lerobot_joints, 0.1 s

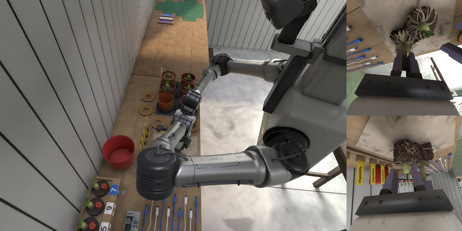R joints 65 25 -89 111 62 -52 6, 426 59 123, 9 59 -80, -99 15 0, 32. L joints 102 38 -126 127 81 -62 -101, 383 160 145, 0 0 -100, -17 -99 0, 13. Torso joints 509. Base. Camera 243 640 956, 23 -61 -76, -91 -41 6
{"right_j1.pos": 65.4, "right_j2.pos": 25.3, "right_j3.pos": -89.4, "right_j4.pos": 111.3, "right_j5.pos": 61.9, "right_j6.pos": -52.2, "right_j7.pos": 6.4, "right_grip.pos": 34, "left_j1.pos": 102.4, "left_j2.pos": 37.9, "left_j3.pos": -125.8, "left_j4.pos": 127.5, "left_j5.pos": 80.5, "left_j6.pos": -61.9, "left_j7.pos": -100.9, "left_grip.pos": 14, "t1.pos": 509.0, "forward.pos": 0.0, "left.pos": 0.0, "turn_left.pos": 0.0}

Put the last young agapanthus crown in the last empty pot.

{"right_j1.pos": 64.6, "right_j2.pos": 22.7, "right_j3.pos": -89.6, "right_j4.pos": 108.9, "right_j5.pos": 60.7, "right_j6.pos": -52.0, "right_j7.pos": 6.8, "right_grip.pos": 34, "left_j1.pos": 102.5, "left_j2.pos": 38.0, "left_j3.pos": -125.7, "left_j4.pos": 127.6, "left_j5.pos": 80.5, "left_j6.pos": -61.9, "left_j7.pos": -100.8, "left_grip.pos": 0, "t1.pos": 509.2, "forward.pos": 0.0, "left.pos": 0.0, "turn_left.pos": 0.0}
